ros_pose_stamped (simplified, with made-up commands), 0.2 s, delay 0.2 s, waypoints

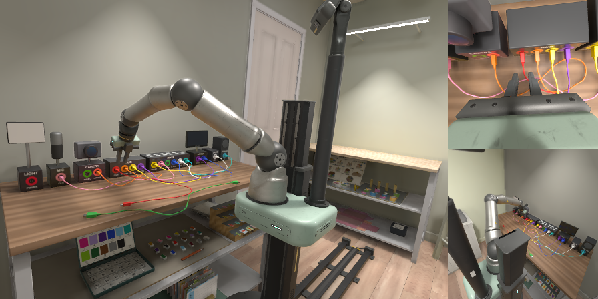R 367 -577 101, 0 -43 -90, -100 -1 0, 21. Base. Camera 783 491 364, -70 -70 -17, -71 70 6
pose: {position: {x: 0.3675, y: -0.5771, z: 0.1008}, orientation: {x: 0.693, y: -0.687, z: 0.156, w: 0.154}}
gripper: {position: 0.0207}
base: {forward: 0.0000, left: 0.0000, turn_left: 0.000}

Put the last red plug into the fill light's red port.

pose: {position: {x: 0.3675, y: -0.5774, z: 0.1005}, orientation: {x: 0.693, y: -0.687, z: 0.154, w: 0.155}}
base: {forward: 0.0223, left: 0.0000, turn_left: 0.000}
